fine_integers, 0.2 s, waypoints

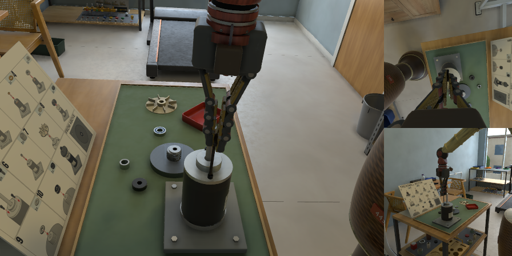R 609 -52 257, 0 0 -100, 93 -37 0, 4. Base. Camera 790 340 568, -27 -77 -57, -95 29 6
60927,-5236,25682,25952,17607,-13,362,0,0,0

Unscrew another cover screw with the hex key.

61280,-5513,25643,29670,10230,100,0,48,-17,0
